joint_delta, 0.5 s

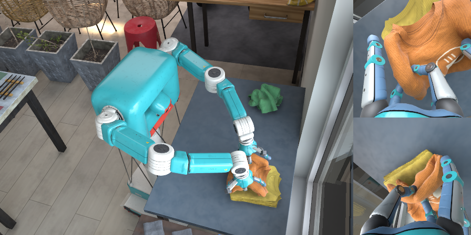R joints 94 37 -97 56 113 -65 -82, 624 -171 108, 11 16 -98, -44 89 9, 2, tips 0 5 119, 76 0 122, 0 20 120, -76 0 122. L joints 95 2 -76 32 -95 77 -15, 596 -43 110, 19 -4 -98, 42 -90 12, 1, tips 0 5 119, 83 0 119, 0 -9 121, -76 0 121. Torso joints 413. Base. Camera 841 -870 1369, -40 54 -74, 87 48 -12

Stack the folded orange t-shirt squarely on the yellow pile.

R480483504477480544493498t500522478i500500500m500464472r500500500 L489488480479475463495499t500478482i502500498m500535466r500500500 B500500500
